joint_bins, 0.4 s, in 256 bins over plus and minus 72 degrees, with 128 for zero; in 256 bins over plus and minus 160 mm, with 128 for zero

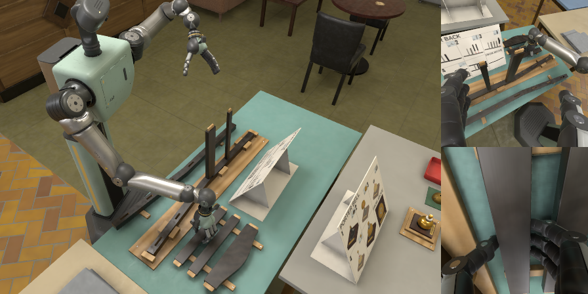R joints 29 5 -9 63 0 -94 22, 615 -263 29, -4 -15 -99, 96 -28 1, 39, tips 0 -29 144, 23 27 146, 0 28 146, -23 28 146. L joints 75 91 -37 138 -63 28 -158, 422 234 526, 42 -60 -68, -74 -66 13, 126, tips 0 76 145, 23 -74 147, 0 -74 147, -23 -74 147. Torso joints 760. Base. Camera 914 -978 1375, -21 67 -71, 94 33 3

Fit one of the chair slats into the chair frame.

127 128 129 137 128 121 128 49 128 128 128 128 128 128 128 128 128 128 128 128 128 128 128 128 128 128 128 255 128 128 128 128 128 128 128 128 128 128 128 128 128 128 128 128
